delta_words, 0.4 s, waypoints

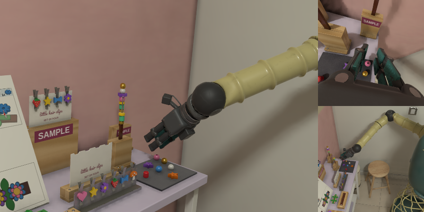R 23 368 1090, -53 69 49, 68 0 73, 27. Camera 435, 2 24 97, 100 -8 0

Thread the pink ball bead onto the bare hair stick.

R down 28 away 1 tipaway 0
